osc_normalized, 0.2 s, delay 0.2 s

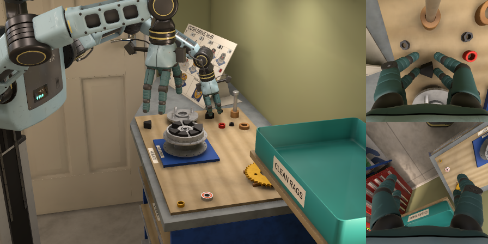R 561 -191 372, 0 0 -100, 0 100 0, 112, tips 19 -66 131, 19 66 131, -19 66 131, -19 -66 131. L 519 535 43, 19 8 -98, 40 -92 0, 27, tips 18 21 131, 19 -22 131, -19 -22 132, -19 22 131. Base. Camera 909 -1187 785, -26 87 -41, 96 29 0

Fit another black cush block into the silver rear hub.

[0.000, 0.000, 0.000, 0.000, 0.000, 0.000, -1.00, 0.000, 0.000, 0.000, 0.000, 0.000, 0.000, 0.000, 0.000, 0.000, 0.000, 0.000, 0.000, 0.000, 0.000, 0.000, 0.000, 0.000, 0.000, 0.96, 0.000, -0.035, -0.012, 0.000, 0.049, -0.018, 0.000, 0.051, -0.021, 0.000, -0.051, -0.021, 0.000, 0.000, 0.000]
